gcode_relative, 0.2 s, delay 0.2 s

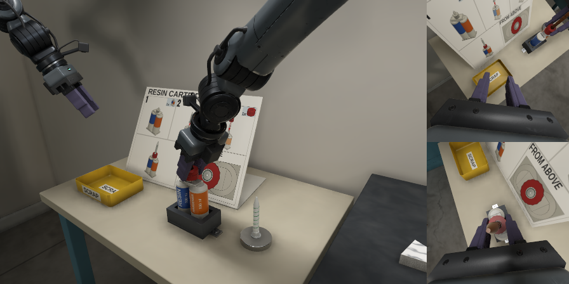R 411 14 942, 10 49 -87, 98 -19 0, 34. L 371 328 1051, 35 -35 -87, -70 -71 0, 36. Base. Camera -12 -398 1234, 73 59 -36, 62 -79 -4

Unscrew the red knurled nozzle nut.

T1 G91 G1 X-0.4 Y-0.7 Z-0.3 A-0.1 B0.0 C21.4 S24.8
